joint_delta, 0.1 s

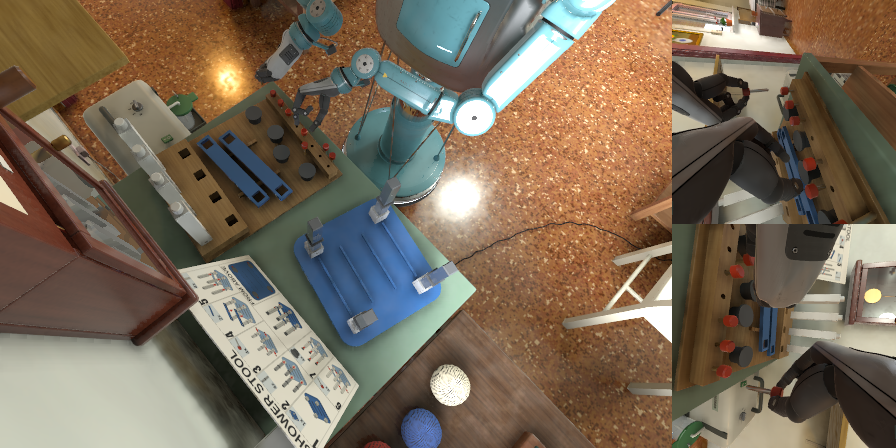R joints 40 50 -66 127 -6 -98 32, 443 -298 903, 18 -70 -69, 96 27 -1, 4, tips 15 34 124, 16 60 125, 7 45 63. L joints 41 -2 -76 88 -10 -62 -3, 462 -132 855, 68 20 -71, -27 96 0, 16, tips 15 -25 125, 16 -68 126, 6 -44 74. Torso joints 331. Base. Camera 895 247 1732, -29 -15 -95, -63 77 7

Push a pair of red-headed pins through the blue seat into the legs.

R500500500500500500500496t501512497i502488496m500500500 L504501491492499506511499t500499500i500500500m501500500
